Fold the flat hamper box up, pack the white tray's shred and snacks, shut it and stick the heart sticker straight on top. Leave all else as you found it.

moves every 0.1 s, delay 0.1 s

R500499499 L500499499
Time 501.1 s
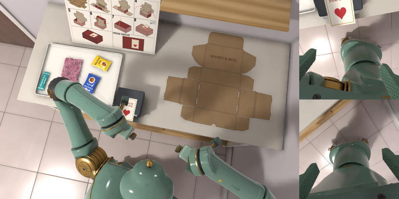C577 R537731243500600499583499444110e593698202 L472731272500600499583500444110e418712306

R499498499 L499498499
R499494499e498495498 L499494499e497494497
R499489498e497489496 L499489498e494488494
R499484497501500499500e496484494 L499484497501500499500e493482492
R499480498e495480492 L498480497e492478491
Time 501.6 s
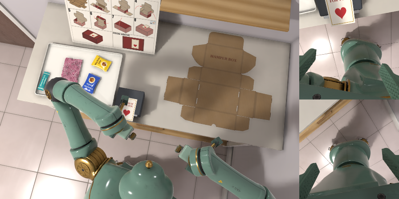C577 R536726242501600500583499444110e592694201 L472726272501600500583499444110e416707304

R499476499e493476491 L499476499e492475489
R499473499e492474490 L499473499e492472487
R499473498e491474490 L499472499e493472488
R499473499e492474490 L500473499e494473488
R499476499e493477492 L500477499e495475490
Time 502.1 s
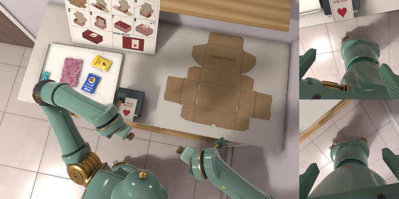C577 R536714242501600500583499444110e587681196 L471714271501600500583499444110e412693298

R500479500e494478492 L500479499e495477491
R500479499e494478492 L499479499e495477491
R500479499e495479493 L499479499e495478492
R500478499e494478493 L500478500e495477492
R500479500e494478493 L500479500e496477492
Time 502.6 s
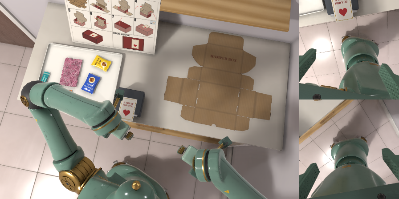C577 R536702242501600500583499444110e584669192 L471703271501600500583499444110e410681293

R500478500e493477493 L500477500e496476491
R500479499e494478493 L500478499e496477492
R500480499e494478494 L500479499e496477492
R500479500e494478494 L500479499e496477492
R500479500e494478495 L500479500e496477493
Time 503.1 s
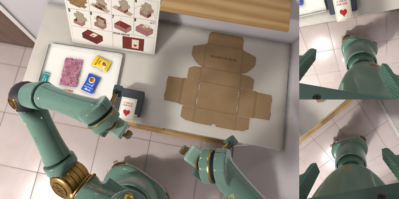C577 R536691242501600500583499444110e580658188 L471692271501600500583500444110e408669289

R500477500e493477494 L500478500e497476492
R500478500e494478495 L500479500e497477493
R500478500e494478495 L500478500e497476493
R500478500e494477495 L500477500500500500500e497475492
R500478500e494477495 L500478500e497476492
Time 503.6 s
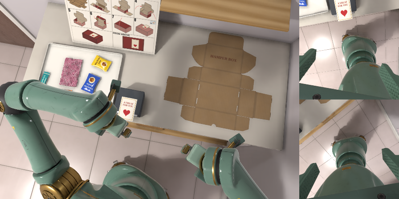C577 R536680242501600500583499444110e577646186 L472680272501600500583500444110e407656285

R500480499e495478495 L500480500e498478494
R500480500e494478495 L500479500500500500500e498477494
R501480501500500500500e494478496 L500479500e498477493
R500481501e495479497 L500481500e498478494
R500485500e498482498 L501485500500500500500e498480496
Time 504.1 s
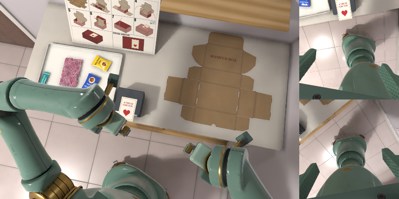C577 R536670243501600500583499444110e574634184 L472670272500600500583500444110e405644281

R500490500e499487498 L501490501e498486497
R501496500e499494499 Le499493498
hold
hold
R500498500500500501500 L500498499500500500500
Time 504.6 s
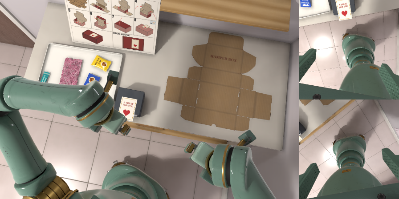C577 R537668243501600500583499444110e574631183 L472668273500600500583500444110e405640281

R499498499
R499499499500500500500
B502498504
B506493514
R501499500 L500500500 B511486527
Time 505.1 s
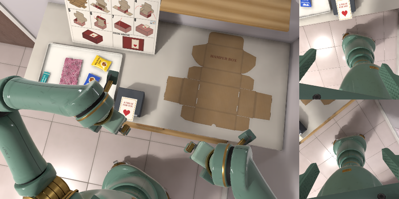C577 R536667244501600500584499446110e575631185 L472667273500600500584500445110e405640280

B516480539
B520475548
B524472556
B526469561
B527468563
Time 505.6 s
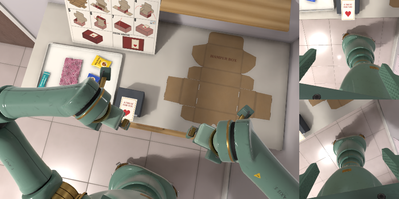C577 R539667258500600500592499461110e587631207 L470668275500600500592500461110e403640270

B526469561
B525472557
B521475550
B517480540
B512485528
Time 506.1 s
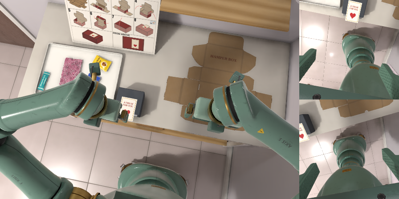C577 R539667274500600500598500480110e596631232 L468668277500600500598500479110e403640259

B506492515
hold
hold
hold
hold
